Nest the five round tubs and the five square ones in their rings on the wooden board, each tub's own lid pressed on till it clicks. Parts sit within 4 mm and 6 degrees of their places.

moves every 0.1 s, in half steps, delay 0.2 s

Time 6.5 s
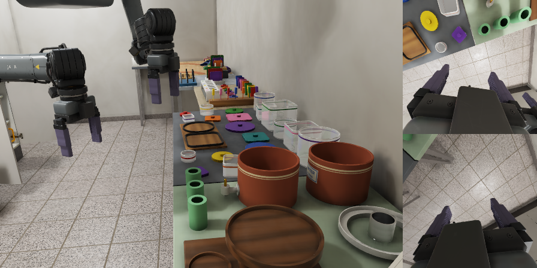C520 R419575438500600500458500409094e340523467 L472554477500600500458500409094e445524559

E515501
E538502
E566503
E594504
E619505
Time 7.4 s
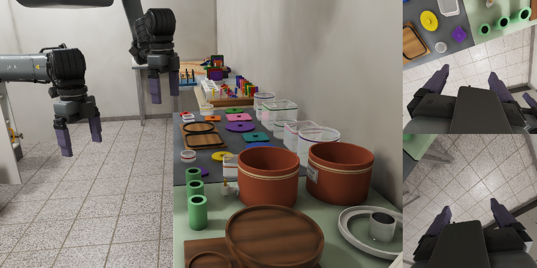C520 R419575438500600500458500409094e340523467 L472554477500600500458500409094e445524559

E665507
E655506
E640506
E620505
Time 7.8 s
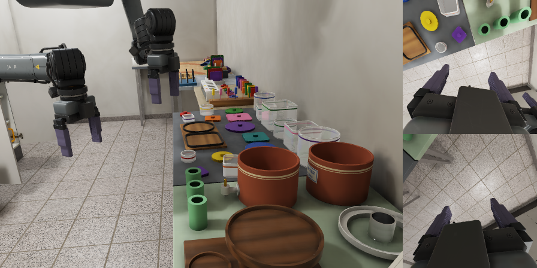C520 R419575438500600500458500409094e340523467 L472554477500600500458500409094e445524559

E594504
E565503
hold
hold
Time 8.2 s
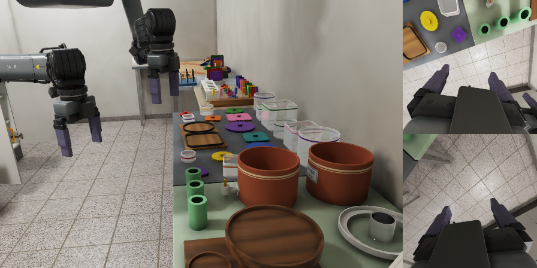C520 R419575438500600500458500409094e340523467 L472554477500600500458500409094e445524559

hold
hold
hold
hold
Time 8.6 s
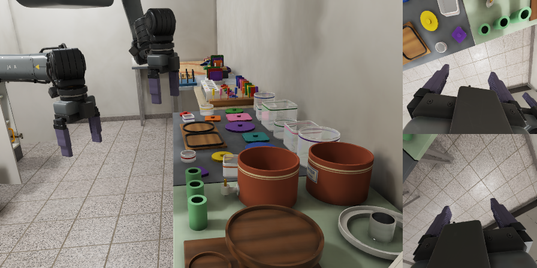C520 R419575438500600500458500409094e340523467 L472554477500600500458500409094e445524559

hold
R500494494500496500500 L502510507500506500500
R499486485500490500500 L502522516500514500460
R499478474500480500500 L506538530500522500460
R498470465500474500500 L511550538500530500460
R499468463500470500500 L521558540500534500460
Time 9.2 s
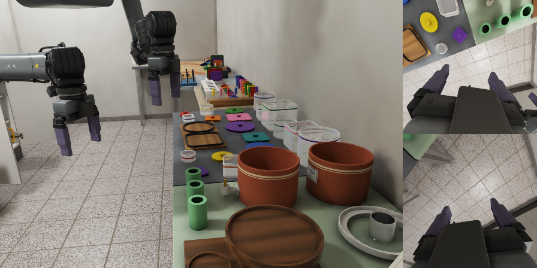C520 R419573436500600500463500407094e340523466 L472557480500600500451500413094e442525562

R501468464500470500500 L528558534500536500469
R500468461500470500500 L535560526500536500500
R498468461500472500500 L542560518500536500500
R499474470500478500500 L545558506500536500500
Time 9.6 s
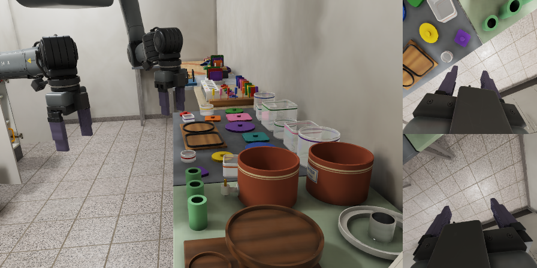C520 R419566428500600500485500401094e343523463 L477570488500600500430500429054e437527568

R501482481500486500500 L545556496498536499500
R502492490500494500500 L544556487499536497500
R501498498 L537554482501534498500
R500500500 L528540483500524500500
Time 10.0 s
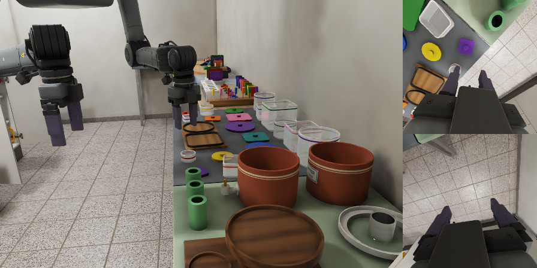C520 R419561422500600500500500400094e345524461 L488585488500600500411500454046e438526564

L518526487500516500500
L507512492
hold
hold
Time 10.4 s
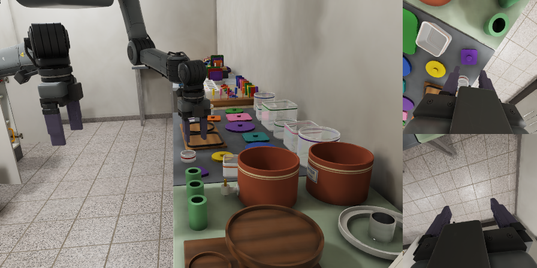C520 R419561422500600500500500400094e344524461 L493591485500600501406500467046e442524559

hold
hold
R500510500e497508492 L500510500e497510501
R500526500e497524492 L500526500e497526501
R500540500e500538500 L497540501e499538502
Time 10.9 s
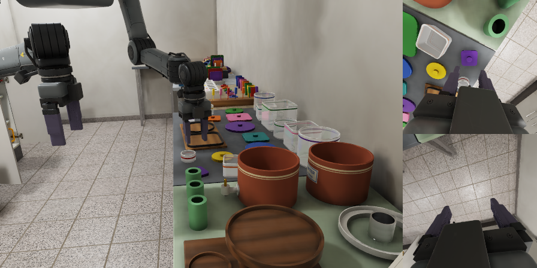C520 R419562422500600500500500400094e344525461 L493592485500600500406500467046e442525559

R500548500e502542507 L499548502e500542500
R500550500e502542507 L502550501e500540500
R500544500e499540502 L501544498e500540500
R500540500e498540499 L500540500e499540502
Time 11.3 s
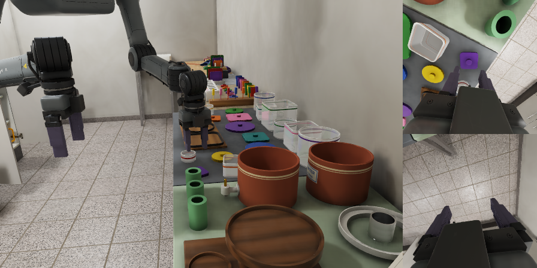C520 R419571422500600500500500400094e345533462 L492601486500600500406500467046e442534559

R500530500e498538495 L500530500e499542504
R500516500e497528490 L500516500e499532504
Re498510495
hold
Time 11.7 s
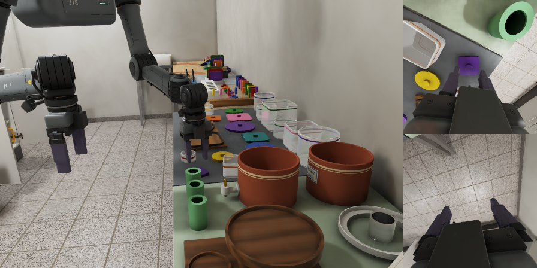C520 R419579422500600500500500400094e344542460 L492609485500600500406500467046e442542559

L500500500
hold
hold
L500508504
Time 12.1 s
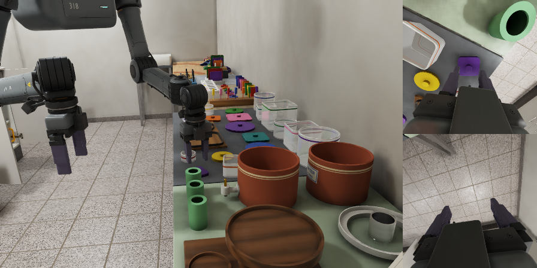C520 R419579422500600500500500400094e344541460 L492609485500600500406500467046e442542559

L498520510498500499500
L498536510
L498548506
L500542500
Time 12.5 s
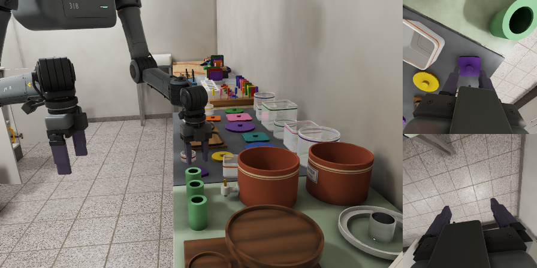C520 R419579422500600500500500400094e344541460 L492613487500600500406500467046e441543560

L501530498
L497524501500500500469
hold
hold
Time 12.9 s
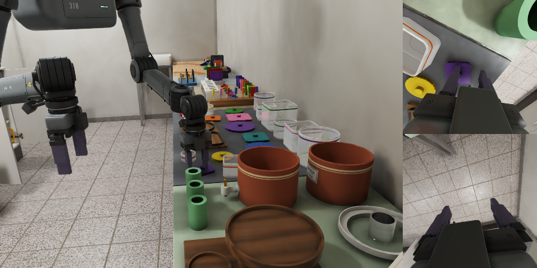C520 R419579422500600500500500400094e344541461 L493618487501600500406501466046e442542559

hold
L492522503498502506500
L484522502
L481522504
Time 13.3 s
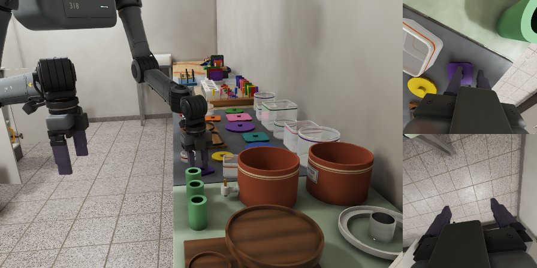C520 R420579422500600500500500400094e344541461 L495618487503600501406503467016e443542560

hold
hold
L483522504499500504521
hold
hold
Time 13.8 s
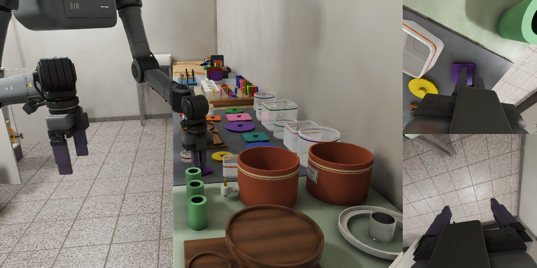C520 R420579422500600500500500400094e344541460 L494618486502600500406502467016e443542559

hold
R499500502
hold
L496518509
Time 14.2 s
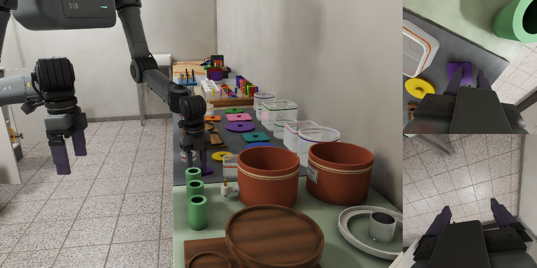C520 R419579422500600500500500400094e344541460 L492618486502600500406502467036e442542559

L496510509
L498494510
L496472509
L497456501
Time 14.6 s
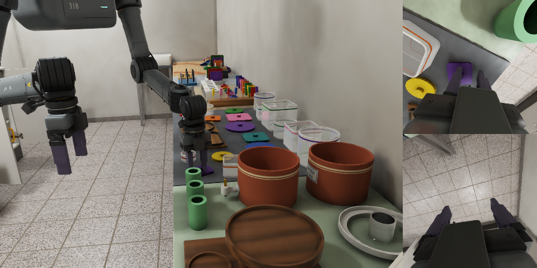C520 R419579422500600500500500400094e344542460 L492617486501600500406501467037e442543560

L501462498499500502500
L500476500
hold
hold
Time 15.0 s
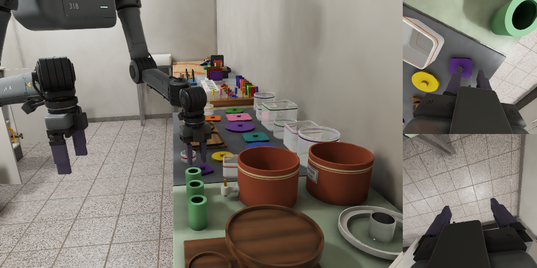C520 R419578422500600500500500400094e344541460 L492609487500600500406500467037e441543561

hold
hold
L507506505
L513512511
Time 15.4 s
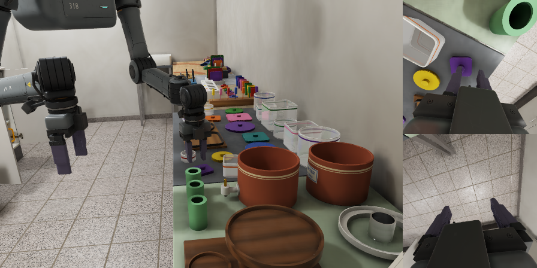C520 R419579422500600500500500400094e344541460 L492609487500600500406500467037e441543561

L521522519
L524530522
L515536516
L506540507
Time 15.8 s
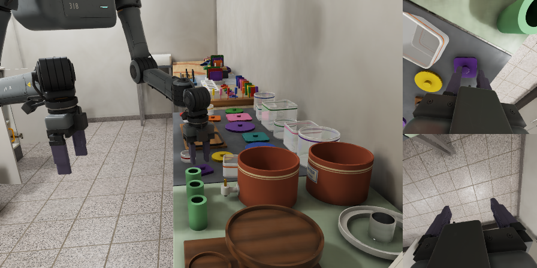C520 R419579422500600500500500400094e344541460 L496614491500600500406500467037e442543562

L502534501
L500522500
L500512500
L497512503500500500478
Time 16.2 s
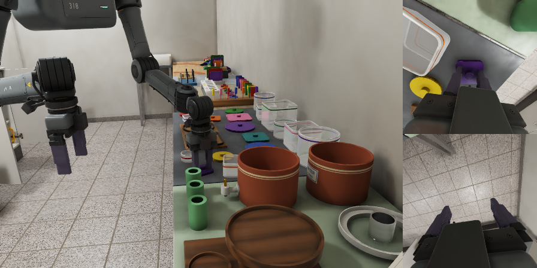C520 R419579422500600500500500400094e344541460 L497620491500600500406500467037e443542561

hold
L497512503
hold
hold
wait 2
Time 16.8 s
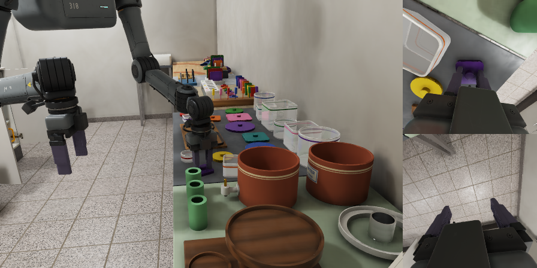C520 R419579422500600500500500400094e344541460 L497620491500600499406500467022e443542561

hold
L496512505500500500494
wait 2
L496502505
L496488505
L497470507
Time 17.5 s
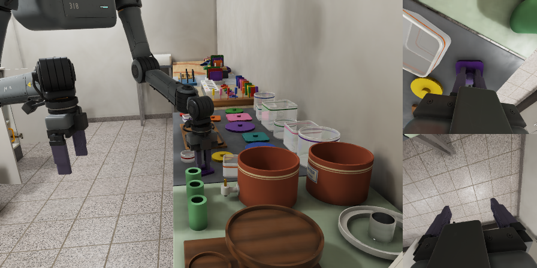C520 R419579422500600500500500400094e344541460 L497619492500600499406500467021e443543561

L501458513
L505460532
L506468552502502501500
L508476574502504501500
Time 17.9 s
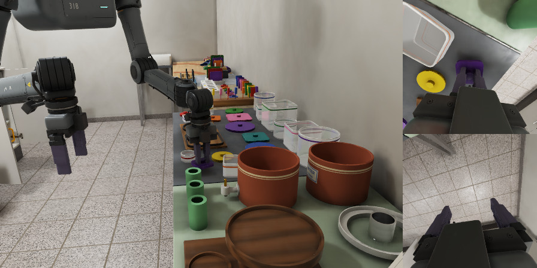C520 R419578422500600500500500400094e344541460 L497612495500600499406500467021e440544565

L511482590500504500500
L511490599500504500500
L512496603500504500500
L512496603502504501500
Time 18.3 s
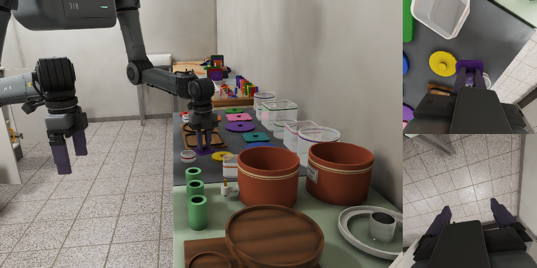C520 R419579422500600501500501400094e344541460 L500607517500600499404500471021e433547576

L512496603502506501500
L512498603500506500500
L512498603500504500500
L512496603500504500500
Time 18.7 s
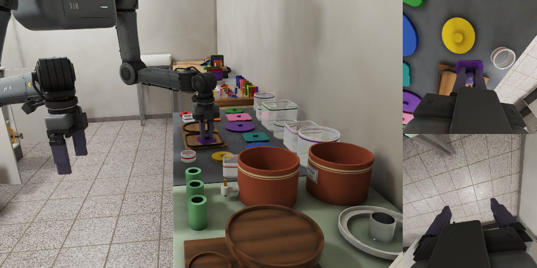C520 R419579422500600500500500400094e344541460 L502607540500600499403500474021e424547583

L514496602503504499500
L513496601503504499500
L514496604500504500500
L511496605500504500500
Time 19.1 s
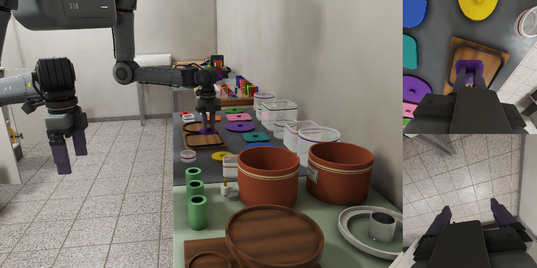C520 R419579422500600500500500400094e344541460 L505606563500600500403500477021e418547584

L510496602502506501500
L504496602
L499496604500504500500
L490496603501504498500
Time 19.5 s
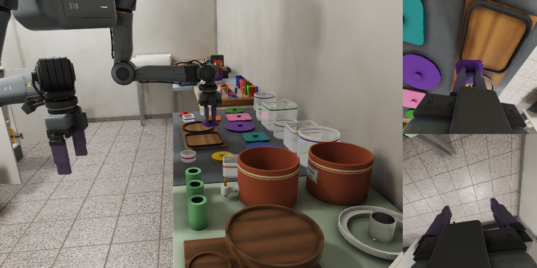C520 R419579422500600500500500400094e344541460 L507605587500600500402500481021e418547580

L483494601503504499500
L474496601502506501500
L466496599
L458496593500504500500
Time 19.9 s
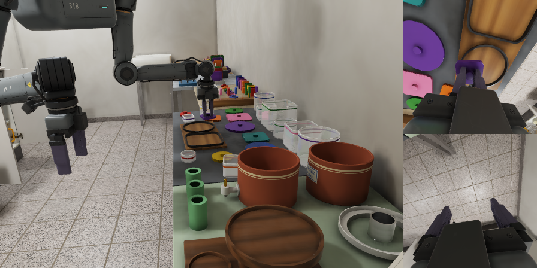C520 R419579422500600500500500400094e344541460 L502604609500600500401500485021e419547577

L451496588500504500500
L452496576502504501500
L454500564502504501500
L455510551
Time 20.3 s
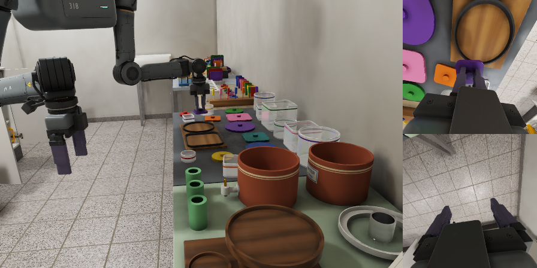C520 R419579422500600500500500400094e344541460 L493603626500600499401500488021e422547574

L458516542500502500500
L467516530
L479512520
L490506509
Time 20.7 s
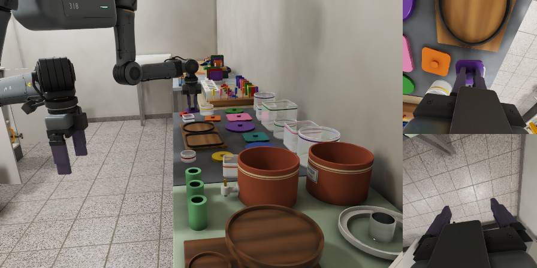C520 R419579422500600500500500400094e344541460 L484606635500600499401500489021e422547574

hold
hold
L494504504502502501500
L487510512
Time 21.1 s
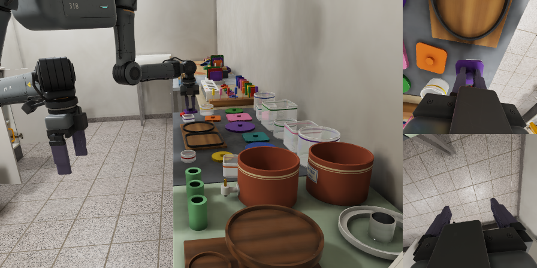C520 R419579422500600500500500400094e344541460 L483606637500600500401500489021e421547574

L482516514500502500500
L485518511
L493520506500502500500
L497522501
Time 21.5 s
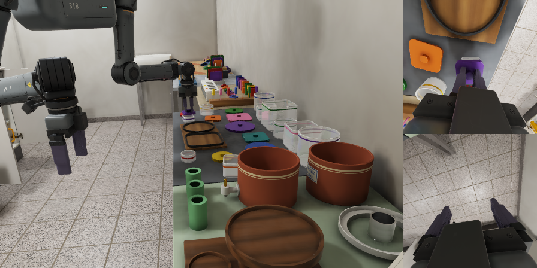C520 R419579422500600500500500400094e344541460 L479610639500600500400500491021e420547575

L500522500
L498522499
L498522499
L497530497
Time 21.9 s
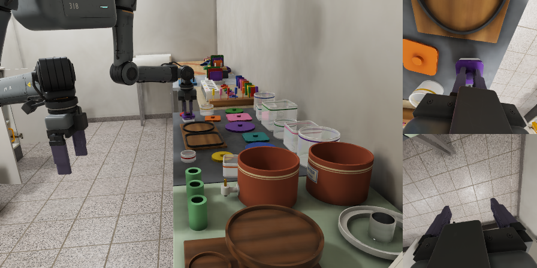C520 R419579422500600500500500400094e344541460 L479614640500600500400500492021e418547578

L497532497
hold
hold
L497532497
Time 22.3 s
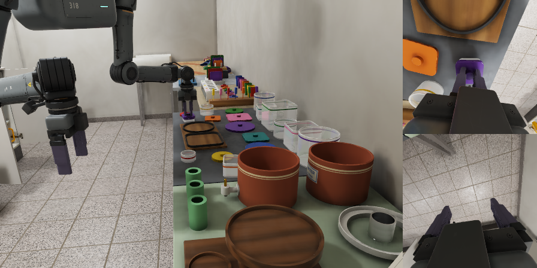C520 R419579422500600501500501400094e344541461 L479614640500600500400500492021e417547578

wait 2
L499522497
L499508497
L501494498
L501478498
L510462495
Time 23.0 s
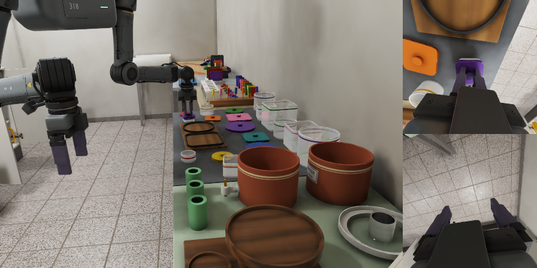C520 R419579422500600500500500400094e344542460 L479614640500600500400500492021e418547578

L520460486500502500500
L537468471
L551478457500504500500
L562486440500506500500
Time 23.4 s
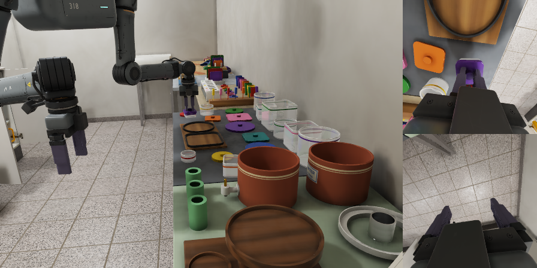C520 R419579422500600500500500400094e344541460 L485605635500600500400500493021e422547574

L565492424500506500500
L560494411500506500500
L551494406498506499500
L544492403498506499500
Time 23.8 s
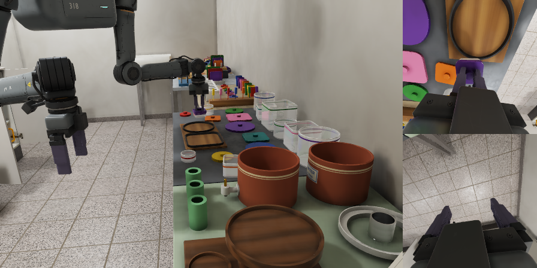C520 R419579422500600500500500400094e344541460 L497603620500600501400500497021e421547576

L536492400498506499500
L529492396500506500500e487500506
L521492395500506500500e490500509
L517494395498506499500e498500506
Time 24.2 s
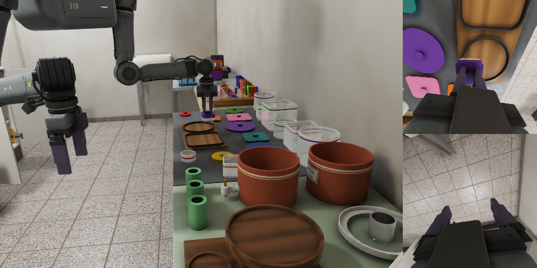C520 R419579422500600500500500400094e344541460 L506601597500600501400500502021e420547577

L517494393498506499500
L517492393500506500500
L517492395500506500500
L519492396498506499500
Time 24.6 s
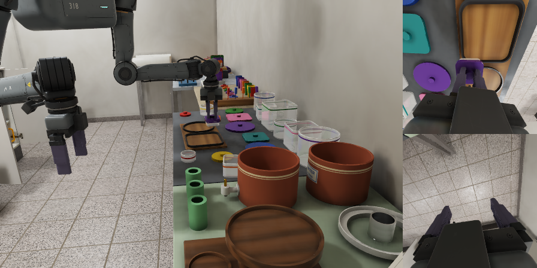C520 R419579422500600500500500400094e344541460 L509600574500600501400500506021e421547579

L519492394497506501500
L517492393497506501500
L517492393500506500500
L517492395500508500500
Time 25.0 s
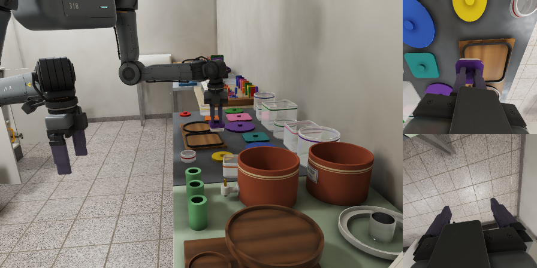C520 R419579422500600500500500400094e344541460 L513598550500600500401500511021e429547578

L517492395498508499500
L517490393498506499500
L517492393500506500500
L517492393500506500500
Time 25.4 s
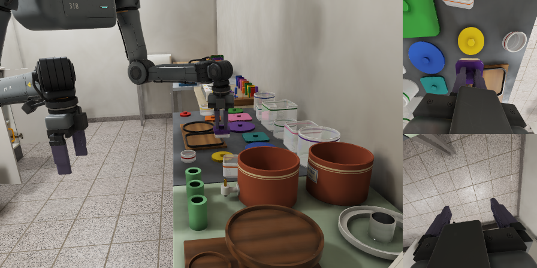C520 R419579422500600500500500400094e344541460 L517596526500600500401500516021e440545572

L517492395498506499500
L516492401498506499500
L515496410
L513504421498504499500
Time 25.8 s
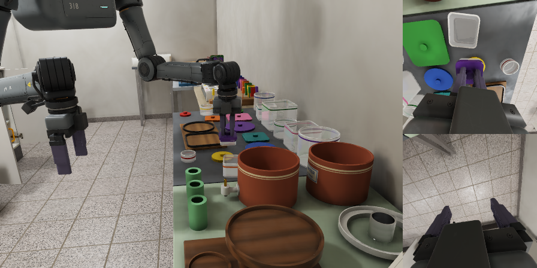C520 R419579422500600500500500400094e344541460 L521595501500600501402500521021e453540561

L511514433498506499500
L508516452
L505512470500502500500
L501506485
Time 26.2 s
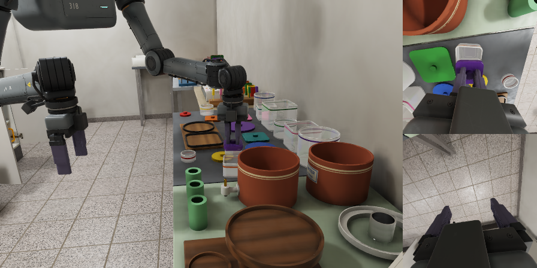C520 R419579422500600500500500400094e344541460 L524597488500600500403500524021e461533552

hold
hold
hold
L501510503500506500500
L501522503500510500500
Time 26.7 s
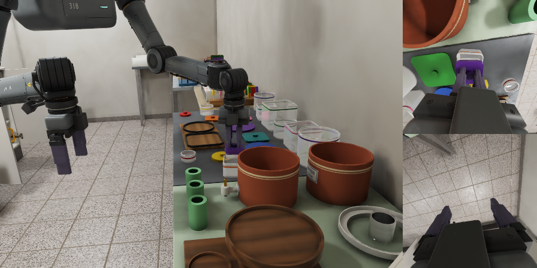C520 R419579422500600500500500400094e344541460 L524598486500600500403500524021e462532551

L501538503500508500500
L499548502
L500546500
L501538498
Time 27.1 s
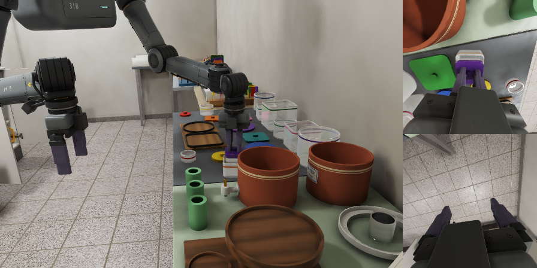C520 R419579422500600500500500400094e344541460 L524606487500600501404500529021e464531551

L500528500
L500520500
L500510500
L500502500500500500510
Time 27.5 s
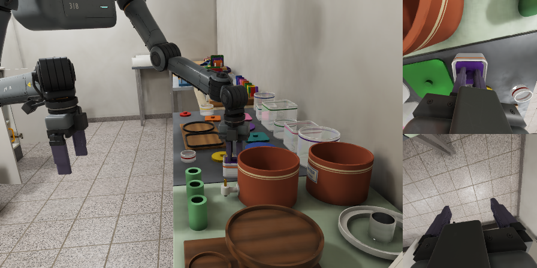C520 R419579422500600500500500400094e344541460 L524612487500600500404500530021e466529550

L500500500500500500506
hold
hold
hold
